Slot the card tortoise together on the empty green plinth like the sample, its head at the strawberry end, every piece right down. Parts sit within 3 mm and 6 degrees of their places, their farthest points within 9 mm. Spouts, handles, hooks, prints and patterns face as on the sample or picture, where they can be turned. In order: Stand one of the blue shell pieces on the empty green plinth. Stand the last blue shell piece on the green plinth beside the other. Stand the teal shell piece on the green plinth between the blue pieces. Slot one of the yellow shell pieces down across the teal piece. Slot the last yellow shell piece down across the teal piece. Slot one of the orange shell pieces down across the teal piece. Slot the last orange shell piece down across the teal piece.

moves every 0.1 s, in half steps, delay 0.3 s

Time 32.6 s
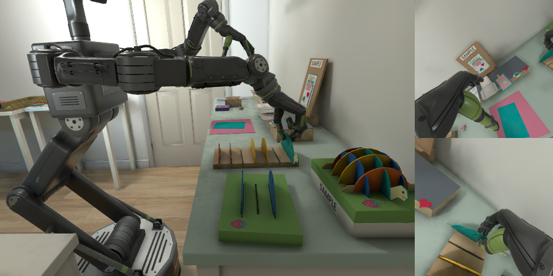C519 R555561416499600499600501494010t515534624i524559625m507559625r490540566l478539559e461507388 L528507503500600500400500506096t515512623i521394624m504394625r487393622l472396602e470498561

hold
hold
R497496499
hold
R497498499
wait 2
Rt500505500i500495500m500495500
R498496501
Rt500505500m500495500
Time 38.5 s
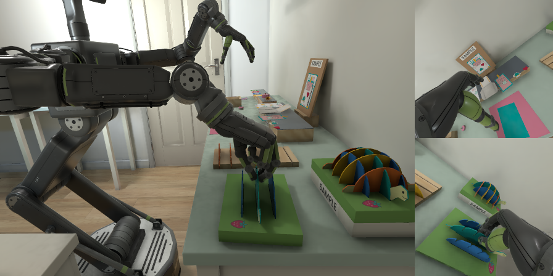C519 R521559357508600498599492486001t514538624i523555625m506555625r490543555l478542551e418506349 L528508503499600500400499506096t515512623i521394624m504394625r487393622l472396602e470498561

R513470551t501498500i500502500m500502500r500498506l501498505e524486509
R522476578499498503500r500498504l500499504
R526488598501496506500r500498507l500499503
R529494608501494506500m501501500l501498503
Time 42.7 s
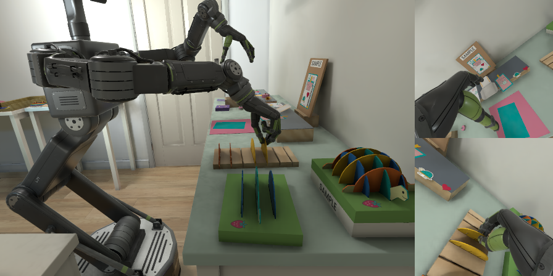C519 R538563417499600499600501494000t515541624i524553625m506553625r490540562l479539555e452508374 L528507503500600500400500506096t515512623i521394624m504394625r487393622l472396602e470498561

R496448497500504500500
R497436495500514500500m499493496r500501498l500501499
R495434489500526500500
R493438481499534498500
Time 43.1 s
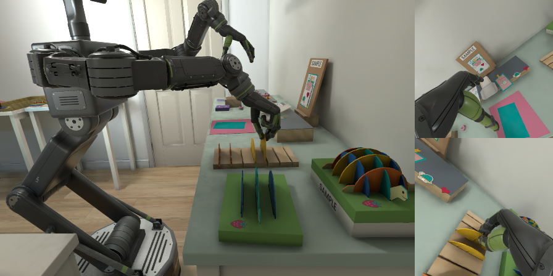C519 R538556417499600499600501493000t515540624i523553625m507552625r491540559l479539553e452505373 L528507503500600500400500506096t515512623i521394624m504394625r487393622l472396602e470498561

R490444474499538498500r499501499l500501499e502466504
R489454468499538498500
R487462462497536499500
R486472456497536499500r500501499l500501499
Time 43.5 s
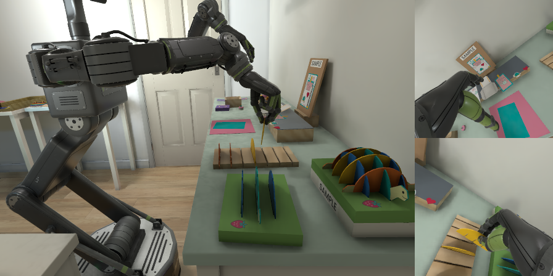C519 R537544413500600500595500470000t515540624i523553625m506552625r490541557l479540552e452498374 L528508503500600500400500506096t515512623i521394624m504394625r487393622l472396602e470498561

R484478452499538498500
R483484450499538498500
R483490450497536499500r500502499
R484494448497536499500
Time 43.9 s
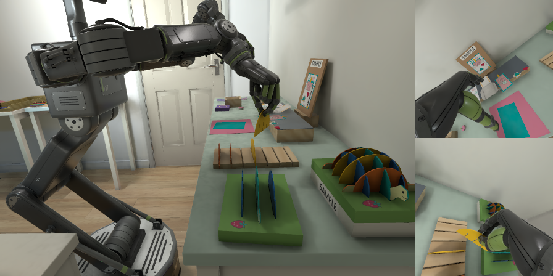C519 R535538403501600498583498445000t515540624i523553625m506552625r490542556l478541551e451495373 L528507503500600500400500506096t515512623i521394624m504394625r487393622l472396602e470498561

R484496448497538499500
R484496448500538500500
R483498450500536500500
R482498449497536499500
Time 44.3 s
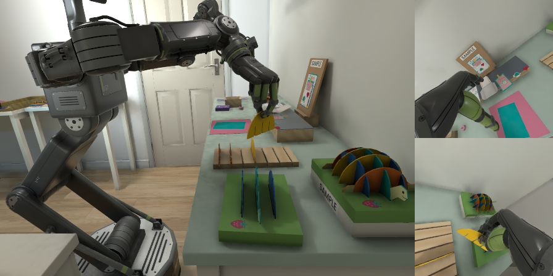C519 R531536392502600497565496424000t515540624i523553625m506552625r490543556l478542551e450494371 L528507503500600500400500506096t515512623i521394624m504394625r487393622l472396602e470498561

R482498449497538499500
R483498450497538499500
R485498450497538499500
R484498448498536501500
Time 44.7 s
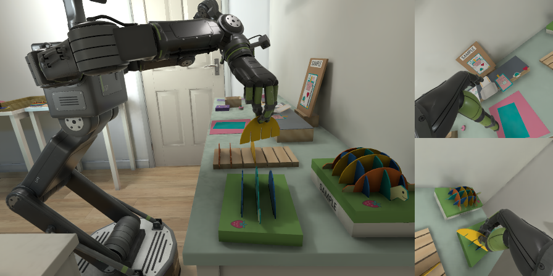C519 R528536381501600496541496409000t515540624i523553625m506552625r490543556l478542551e449494370 L528507503500600500400500506096t515512623i521394624m504394625r487393622l472396602e470498561

R483498450498536501500
R483500450497538499500t500513495
R482502449497538499500
R483506446498534501500
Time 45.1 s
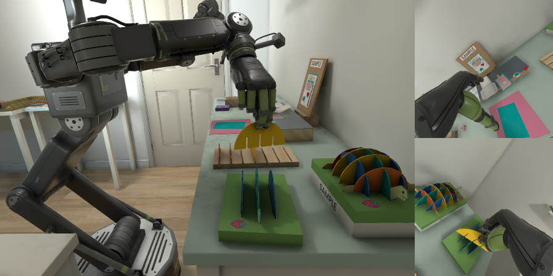C519 R525536369500600494515495401000t515540624i523553625m506552625r490543556l478542551e449494371 L528507503500600500400500506096t515512623i521394624m504394625r487393622l472396602e470498561

R482512442498528501500
R483516450498518501500
R488516470497510499500
R493512490
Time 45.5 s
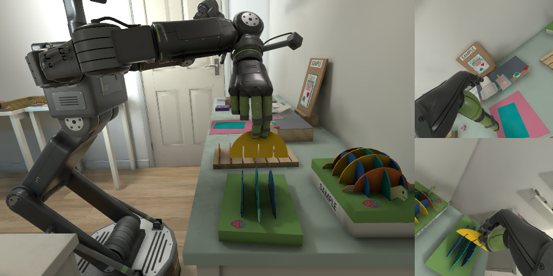C519 R522538357498600493490493401000t514540624i523553625m506552625r490543556l478542551e450495371 L528507503500600500400500506096t515512623i521394624m504394625r487393622l472396602e470498561

R497504499
hold
hold
hold
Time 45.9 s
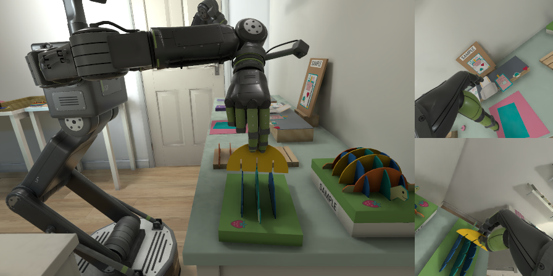C519 R520542353498600492485492401000t514540624i523553625m506552625r490543556l478542551e449497370 L528507503500600500400500506096t515512623i521394624m504394625r487393622l472396602e470498561

hold
hold
R497496504
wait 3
R497504504500498500500
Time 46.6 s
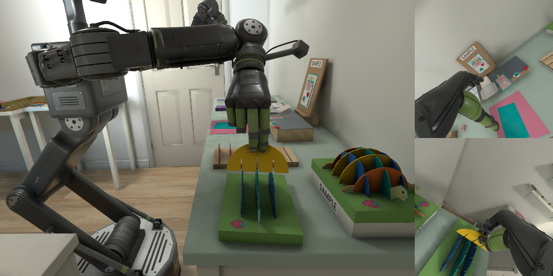C519 R520541353498600492485492401000t514540624i523553625m506552625r490543556l478542551e449497370 L528507503500600500400500506096t515512623i521394624m504394625r487393622l472396602e470498561

R497510504497496499500
R497520504496494497500
R497526504496496497500
R498530501
R499528503
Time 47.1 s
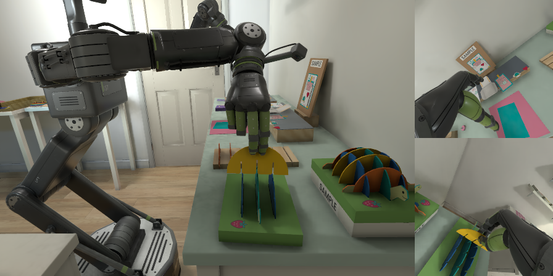C519 R520544353499600491488491401000t514540624i523553625m506552625r490543556l478542551e448498369 L528507503500600500400500506096t515512623i521394624m504394625r487393622l472396602e470498561

R497528504
R497528504
R498524501
R498518501
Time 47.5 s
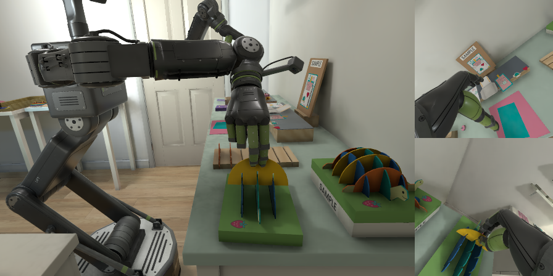C519 R520550353500600490488490401000t514540624i523553625m506552625r490543556l478542551e448501369 L528507503500600500400500506096t515512623i521394624m504394625r487393622l472396602e470498561

hold
R498504501
R498504501
hold
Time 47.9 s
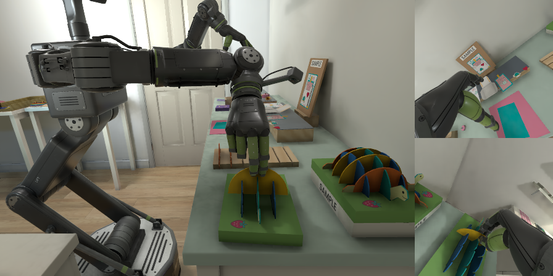C519 R520554353500599490488490401000t514541624i523553625m506553625r490543556l478542551e448502369 L528507503500600500400500506096t515512623i521394624m504394625r487393622l472396602e470498561

Rt500509497i499494498m500495498
R498500501t500503499i500498499m500498499
R498496501t500499500i500501500m500501500
R498494501t500497500i500503500m500503500
R496492502t500495500i500504500m500504500
R496486502503500501500t500496500
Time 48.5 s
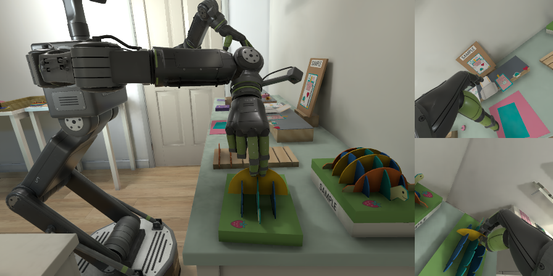C519 R520554353500600490488490401000t514540624i523553626m506553626r490543556l478542551e448502369 L528507503500600500400500506096t515512623i521394624m504394625r487393622l472396602e470498561

R496480502504502500500t500498500i500504500m500504500r500499501l500499501
R498476501509504500500t500499500r500499502
R498474496513504500500r500498506l501498505
R498478492513502500500t501499501r500499504l501499504
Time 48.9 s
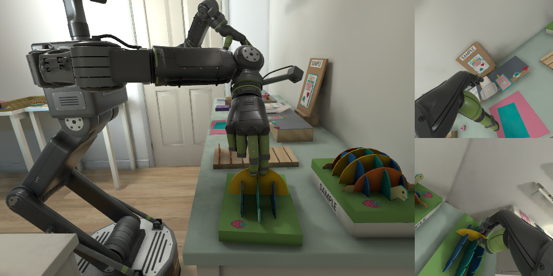C519 R520552353499600492488492401006t514536624i523557625m506557625r490543556l478542551e448501369 L528507503500600500400500506096t515512623i521394624m504394625r487393622l472396602e470498561

R496488486508502498500r500498507
R495500489l500499505
R496510491t500499500r500499504
R496516495r500500502
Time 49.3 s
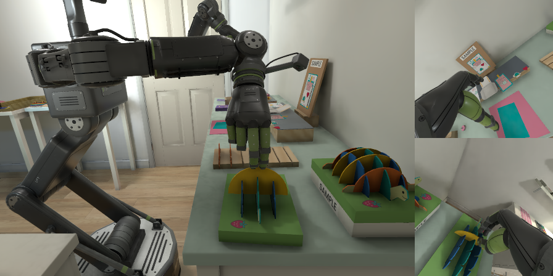C519 R520548352499600500486500401009t515535624i523560625m506559625r490541561l479540555e448500369 L528507503500600500400500506096t515512623i521394624m504394625r487393622l472396602e470498561

R497518499
R498518501
R498518501
R496518502
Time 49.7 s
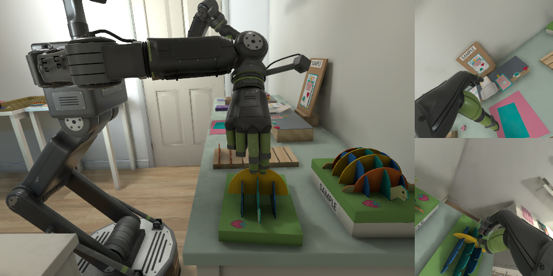C519 R520551350499600501485501401010t515534624i523560625m506559625r490540565l478539559e447501368 L528507503500600500400500506096t515512623i521394624m504394625r487393622l472396602e470498561

R496514502
R499508503
hold
hold
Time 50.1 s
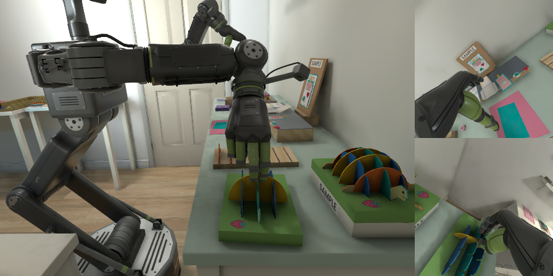C519 R520555350499600501485501401009t515535624i523560625m506559625r490540566l478539560e447502368 L528507503500600500400500506096t515512623i521394624m504394625r487393622l472396602e470498561

Rt500497501
R498504501
R496496502t500496501
R498486505499498503500
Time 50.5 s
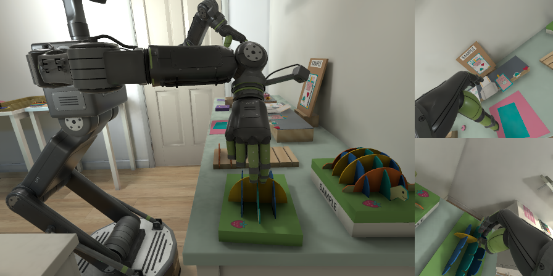C519 R520555351500600501485501401008t515536624i523560625m506559625r490540566l478539560e447503368 L528507503500600500400500506096t515512623i521394624m504394625r487393622l472396602e470498561

R500470520500492500500t500496501
R503460539500484500500t500497501
R503466549500476500500t501500500
R506476555499468498500t500502500
R505486553499464498500
